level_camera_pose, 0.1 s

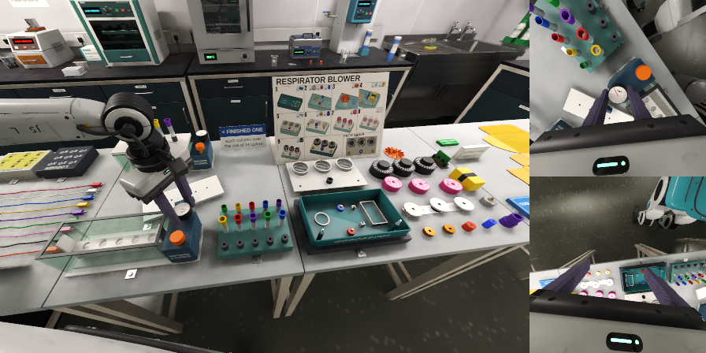R 414 149 106, 0 100 0, -99 0 16, 128. L -211 403 273, 0 100 1, -43 0 -90, 43. Base. Head 9 46. Camera 515, 0 71 70, 100 0 0
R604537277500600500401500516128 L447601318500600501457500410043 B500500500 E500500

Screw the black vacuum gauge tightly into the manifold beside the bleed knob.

L447601318500600500420500440036
